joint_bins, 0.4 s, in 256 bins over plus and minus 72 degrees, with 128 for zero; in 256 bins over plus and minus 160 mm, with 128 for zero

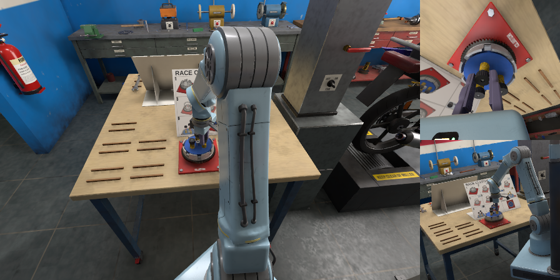R joints 37 21 11 113 -20 54 -60, 447 -206 106, 0 0 -100, -39 92 0, 24. Torso joints 456. Head -40 42. Camera 4 131 610, 57 -48 -67, -64 -76 0

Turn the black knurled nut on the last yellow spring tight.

112 130 109 125 137 129 203 54 128 128 128
